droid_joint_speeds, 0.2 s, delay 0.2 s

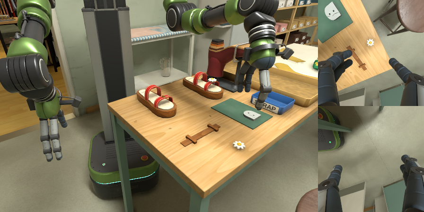R joints -5 59 12 3 -111 5, 663 -163 80, 0 0 -100, 100 0 0, 126, tips 0 -75 146, 12 74 147, -12 74 147. L joints 16 40 67 17 -71 153, 736 382 190, 0 0 -100, 98 -17 0, 81, tips 0 49 146, 12 -49 146, -12 -49 146. Torso joints 673. Base. Camera 1189 25 455, -85 17 -50, 21 98 -1

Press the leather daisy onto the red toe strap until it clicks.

[0.00, 0.00, -0.01, 0.00, 0.01, 0.00, 0.00, 0.000, 0.000, 0.000, 0.000, 0.000, 0.000, 0.000, 0.000, 0.000, 0.00, 0.01, -0.01, 0.00, 0.01, 0.00, 0.36, 0.000, 0.000, 0.000, 0.000, 0.000, 0.000, 0.000, 0.000, 0.000, -0.100, 0.000, 0.000, 0.00]
